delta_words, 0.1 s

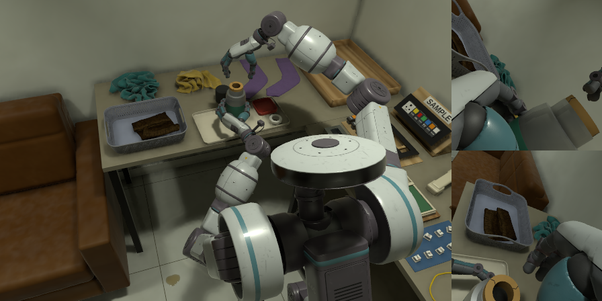R 73 837 1218, -1 100 1, -99 -1 12, 74, tips 21 11 153, 30 105 155, 5 105 154. L 62 971 1181, 13 0 99, 99 2 -13, 78, tips 26 -10 154, 31 -109 155, 6 -108 154. Base. Camera 1890, 1 73 68, 100 -2 0

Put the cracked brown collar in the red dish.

R left 10 down 13 near 19 tipnear 1 ccw 2 close 1t500502500i500499500m500499500 L down 7 away 1 tipnear 1 tipright 1 close 15t500450489i498532496m500518497 B500500500
